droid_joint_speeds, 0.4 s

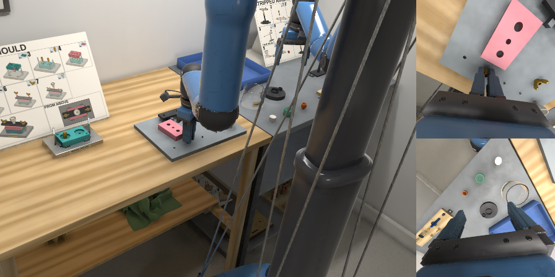R joints 15 12 99 0 -111 2, 486 -325 198, 0 0 -100, 30 96 0, 94. L joints -16 -8 93 0 -85 -127, 365 133 37, -1 0 -100, 61 -79 0, 11. Torso joints 845. Base. Camera -693 681 844, 71 -42 -56, -45 -89 10

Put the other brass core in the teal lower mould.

[0.00, 0.00, 0.00, 0.00, 0.00, 0.00, 0.00, 0.00, -0.02, 0.10, -0.01, -0.07, 0.01, 1.00, 0.000, 0.000, 0.000, 0.000]
